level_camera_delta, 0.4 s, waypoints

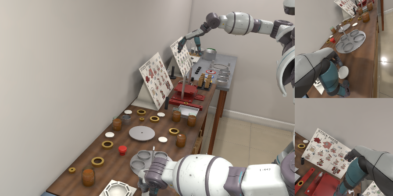R 325 524 1847, 0 100 0, -94 0 33, 119, tips 21 -14 152, 30 130 154, 6 130 155. L 61 854 849, 0 100 0, 39 0 -92, 36, tips 23 -19 141, 23 -97 142, 8 -54 93. Base. Camera 862, 3 43 90, 100 -7 0

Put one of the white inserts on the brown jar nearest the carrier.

R500500500t500500500i500500500m500500500 L501502500500500500486t501489492i502511493m500500500 B500500500
